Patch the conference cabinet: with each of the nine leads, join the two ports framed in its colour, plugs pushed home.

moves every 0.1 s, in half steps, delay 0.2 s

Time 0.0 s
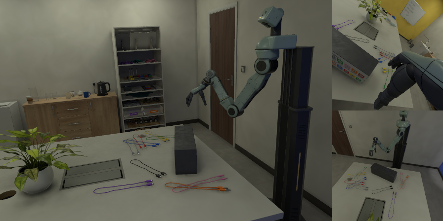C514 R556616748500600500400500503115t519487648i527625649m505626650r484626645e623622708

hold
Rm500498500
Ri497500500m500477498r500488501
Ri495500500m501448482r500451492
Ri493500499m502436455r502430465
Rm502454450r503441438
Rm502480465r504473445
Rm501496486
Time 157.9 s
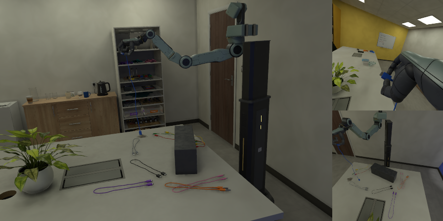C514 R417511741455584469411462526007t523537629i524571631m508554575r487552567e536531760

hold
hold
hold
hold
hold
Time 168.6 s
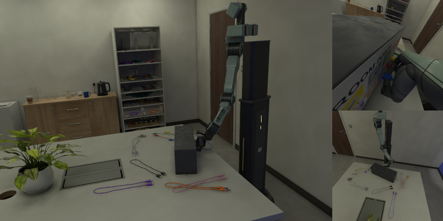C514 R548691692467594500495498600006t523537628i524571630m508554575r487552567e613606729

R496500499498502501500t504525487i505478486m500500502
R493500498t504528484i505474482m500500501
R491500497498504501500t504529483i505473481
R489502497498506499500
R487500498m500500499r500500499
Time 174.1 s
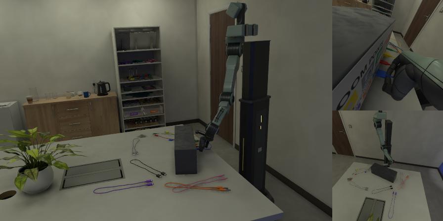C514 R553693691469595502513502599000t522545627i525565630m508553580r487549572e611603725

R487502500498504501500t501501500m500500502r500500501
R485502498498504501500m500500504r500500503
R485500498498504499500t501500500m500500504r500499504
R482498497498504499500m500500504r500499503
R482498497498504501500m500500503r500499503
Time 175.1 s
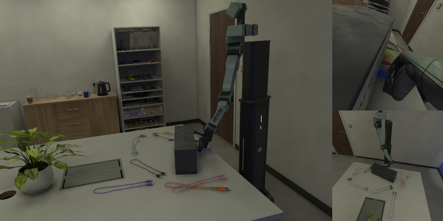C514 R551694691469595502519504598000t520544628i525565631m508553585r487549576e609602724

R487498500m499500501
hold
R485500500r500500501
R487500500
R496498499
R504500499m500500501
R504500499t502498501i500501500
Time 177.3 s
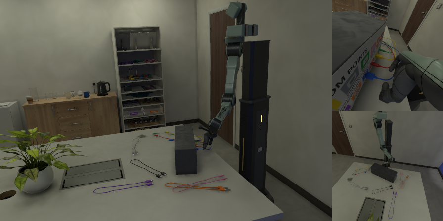C514 R563686693470595498516507599026t522526629i522589630m508552590r487549580e621611739

R548494565491486497500
R533494578491482498500
R519494590492480500500
R498494599493480504500
R477496597495480506500
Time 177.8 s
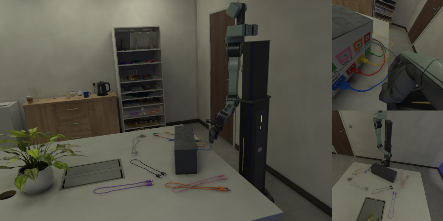C514 R576683711474595485502516599026t522525629i522588630m508552590r487549580e636616767

R460498591500482506500
R448500584502484508500
R438502579502484508500
R430502575504486507500
R427502572507488508500
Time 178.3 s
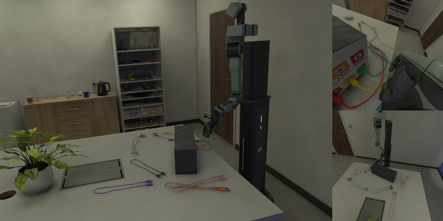C514 R566683736473594478484519597026t522525629i522588630m508552590r487549580e650614781

R424504566507488508500
R421504563509490508500
R418504560509492508500
R417504558509492508500
R415504557509492508500
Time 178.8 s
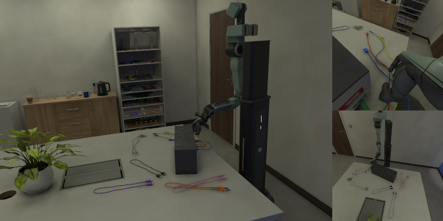C514 R543684756471593479470512595026t522525629i522588630m508552590r487549580e651615774

R412506555510492505500
R412506553510492505500
R416506548510494505500
R422510540509496503500
R440514528507496502500
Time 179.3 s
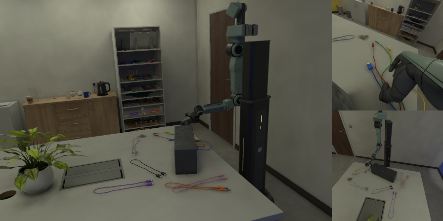C514 R520685771468593483462504592026t522525629i522588630m508552590r487549580e637616768

R459518516503498503500
R477516507
R490510503
R496506501
hold
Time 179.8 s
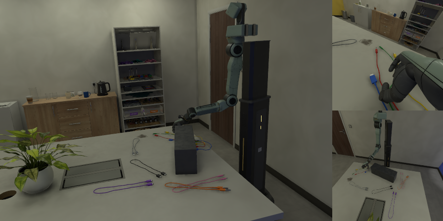C514 R510689776468593485460501592026t522525629i522588630m508552590r487549580e628616767

hold
R498500501t500499500
R493504496t500498500i500501500
R485510490
R470516482
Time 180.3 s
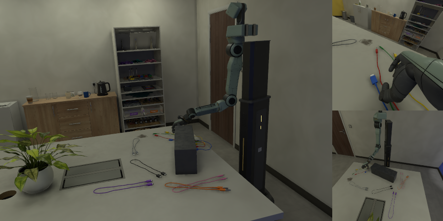C514 R509690775467593485460500592027t522524629i522588630m508552590r487549580e627616766

R458524477
R462532478
R475538485
R489532493
R498522499
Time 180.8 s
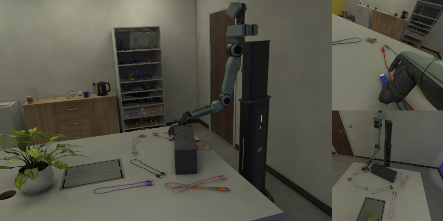C514 R501698770467593485460500592028t522524629i522589630m508552590r487549580e614614764

R500512500
hold
R500500500
hold
hold
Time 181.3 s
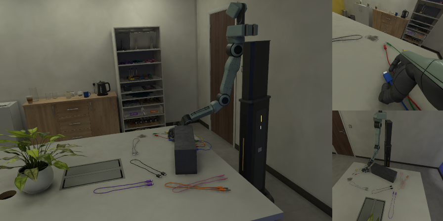C514 R500701770467593485460500592028t522524629i522589630m508552590r487549580e612613764

R502500499
R502502499
R500504500
Rt500502500i500498500
R500502500t500505500i500495500
hold
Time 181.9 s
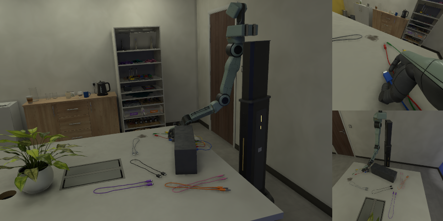C514 R500701770467593485460500592026t522525629i522587630m508552590r487549580e612613764

Rt500504500i501495500
R500502500t500503500i501495500
R500504500
Rt499502500i500496500
R501502502t499503500i500496500
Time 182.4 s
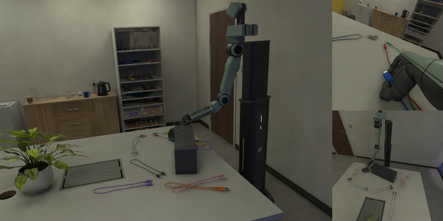C514 R500701770467593485460501592018t523530628i523580630m508552590r487549580e612613764

Ri500496500
Rt500504500i501495500
R500504500t500504500i501495500
Rt500504500i501495500
R500502500t500501500i500499500
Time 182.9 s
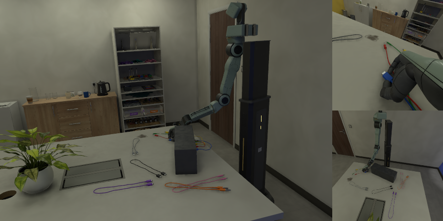C514 R500701770467593485460501592011t523534628i524574630m508552590r487549580e612613764

Rt500504499i500496498m500500497r500500498
Rt500507498i501493497m500499496r500500496
R500504500t500507498
Rt500507498i501493497m500500496r500500496
Ri501493497m500500496r500500497
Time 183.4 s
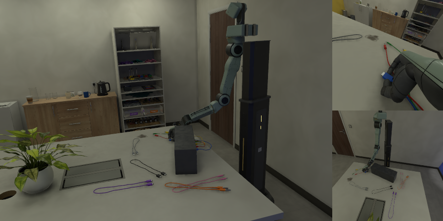C514 R500702770467593485460500592007t522536628i524572630m508552586r487549576e612613764

Rm500500496r500500497
Rm500500496r500501497
R502502501
Rt501506498i501493497m500500496r500501497
hold
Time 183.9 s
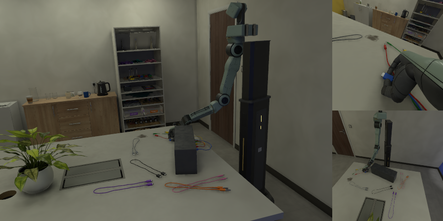C514 R500702770467593485460500592006t522537628i524572630m508552580r487550572e612613764

Rm500501497r500501497
hold
hold
Rm500501499r500501499
R500500500t501510496i502489495m500501500
R500492500t501512495i502487494
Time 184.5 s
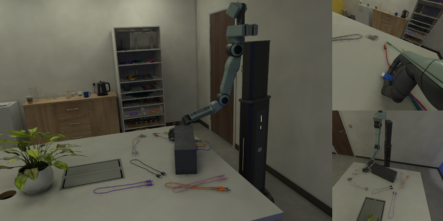C514 R500702770467593485460500592006t522537628i524572630m508553576r487551568e612613764

R498480501t501511496i502489495
R496470501t501507498i501492497m500500499
R487454500t501505498i501494497
R477436501500504500500
R461422501502508499500
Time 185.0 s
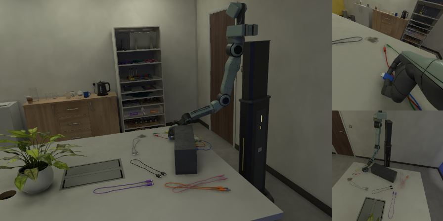C514 R498693770467593485461501592006t522537628i524572631m508554575r487552567e614614764

R444418500502510499500t501506498i501493497
R437420500500510500500t501508497i501492496
R440430501500510500500t501506498i501493497
R451446502500510500500
R465464502
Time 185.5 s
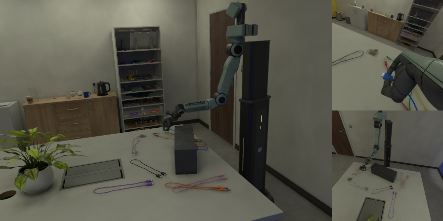C514 R483672771466593489470500595006t522537628i524572631m508554575r487552567e602610762

R482480501500502500500
R494494500
hold
R500500500
hold
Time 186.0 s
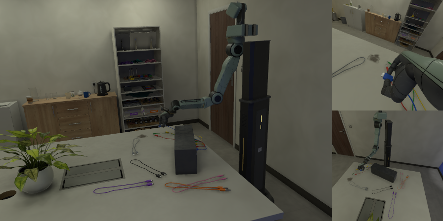C514 R480668771466593490471500596006t522537628i524572631m508554575r487552567e597608761

hold
R500504500
R500514500e500516500
R500530500e500532500
R500542500e500540500
R500550500e500540500
R500546500e500540500
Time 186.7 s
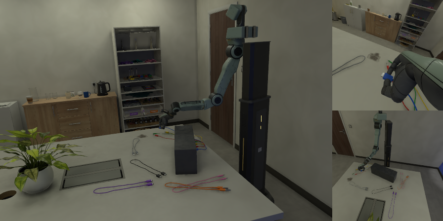C514 R480676771466593490471500596006t522537628i524572631m508554575r487552567e597614761

R500542500e500540500
R501538502e500540500
R502538501e500540500
R502538499e500540500
R500538500e500540500
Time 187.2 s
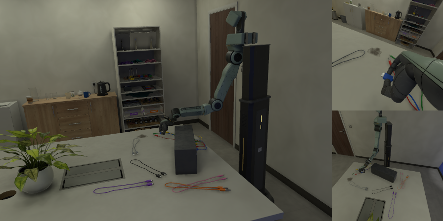C514 R480687771466593490471500596006t522537628i524572631m508554575r487552567e597625761

R500534500e500540500
R500524500e500538500
Re500522500
hold
hold
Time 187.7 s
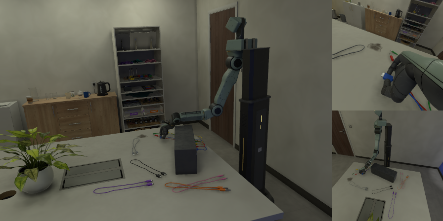C514 R480694771466593490471500596006t522537628i524572631m508554575r487552567e597634762

hold
hold
R491504498
R482508495
R466512489
R452516485
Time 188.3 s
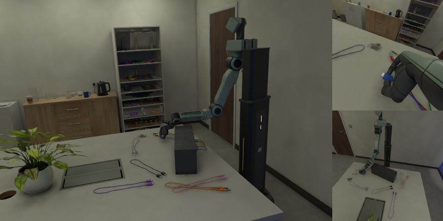C514 R478695771466593490471500596006t522537628i524572631m508554575r487552567e595633761

R447518484
R452518485t501508497i501492496
R463514488t502509496i502490495
R475508493t502510496i502489495
R487504498t502512495i503488494
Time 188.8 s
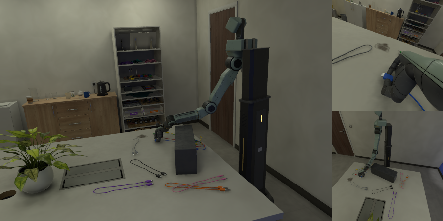C514 R465700766466593490471500596006t522537628i524572631m508554575r487552567e579624758

R494500500t501511496i502489495
R498500501t501506498i501493497
Ri500494497
R500500500
hold
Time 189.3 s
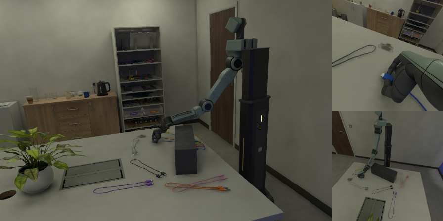C514 R463701766466593490471500596006t522537628i524571631m508554575r487552567e576622757

Rt501504499i501495498
Rt500501499i500498499
Rt500499500i500501500
hold
Rt500499500
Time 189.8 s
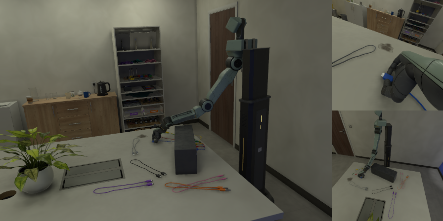C514 R463701766466593490471500596007t522537628i524573631m508554575r487552567e576622757

Rt500499500i500501500
Rt500497500i500503500
Rt500493500i499509499m500499504r500499503
Rt501490501i499511499m500499507r500499506
Rt500491500i498510499m500500507r500499506
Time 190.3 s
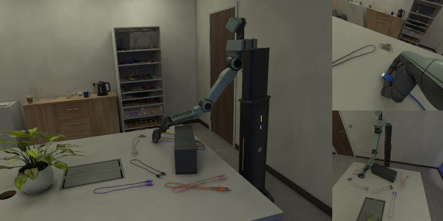C514 R463701766466593490471500596014t522532629i524577631m508553576r487551568e576622757

Rt500496500m500500507r500499507
Rm500500507r500499506
R500498500t500501500m500499506r500498505
R500488500
R501474502
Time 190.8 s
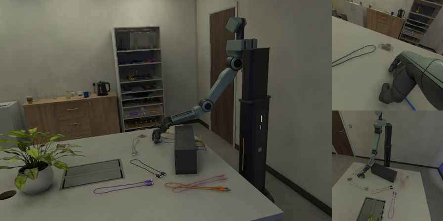C514 R463701766466593490471500596026t522525629i522587630m508552588r487549578e576622757

R504454505500502500500
R507438510500508500500
R514428525500516500500
R520424540500526500500t500502500i500498500
R522432546499532498500t501505500i501495500
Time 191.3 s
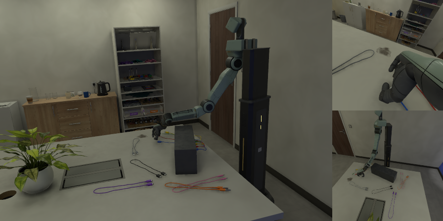C514 R464689768465593491475500597025t522525629i522587630m508552589r487548579e580625758

R519442542499534498500
R518450539502534499500t500504500i500495500
R520456538502534499500i500497500
R517456537500536500500t500502500
R518458539499536498500t500501500
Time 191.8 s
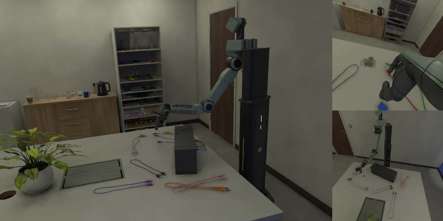C514 R470671781464593503509500600016t522531629i523581630m508552589r487548579e578623760

R518460540501536498500t500501499i500496499m500501499
R518462540501534498500t500499500i500500501m500501500
R520464540501532498500t500501500i500501500
R518468539500526500500m500500501
R514476531500518500500t500501500
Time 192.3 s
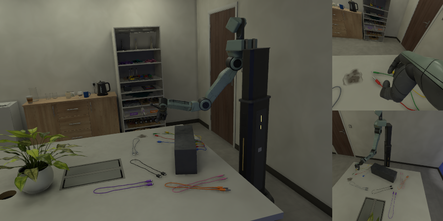C514 R475661791467593513537500593015t522532628i523579630m508553589r487548579e571618762

R511484522500512500500
hold
R501498502501502498500
hold
R500500500500500500500
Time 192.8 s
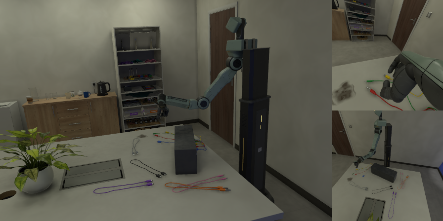C514 R478656797468593517549501587015t522533629i523580630m508553589r487548579e569617763

hold
R500502500
R500508500e500508500
R500520500e500520500
R500532500e500534500
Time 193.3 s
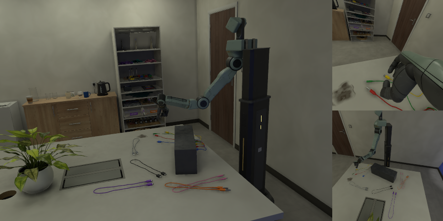C514 R478656797469593517549500587015t522533629i523580630m508553589r487548579e569618763

R500544500e500542500
R500552500e502544499
R500550500e502542499
R502542499e502542499
R502538499e500540500
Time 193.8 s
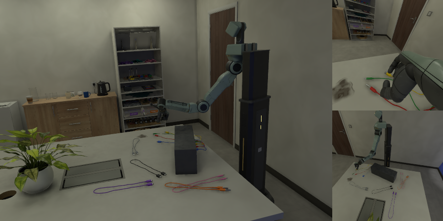C514 R478668797469593517549500587015t522533629i523580630m508553589r487548579e569628763

R500538500e500540500
R500538500e500540500
R500540500e500540500
R500540500e500540500
R500538500e500540500
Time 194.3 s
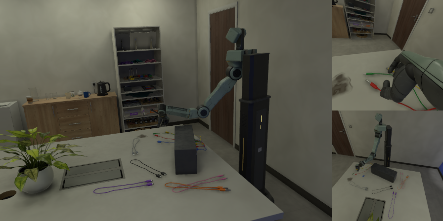C514 R478679797469593517549500587015t522533629i523580630m508553589r487548579e569640763

R500538500e500540500
R500532500e500540500
R500522500e498534501
hold
hold
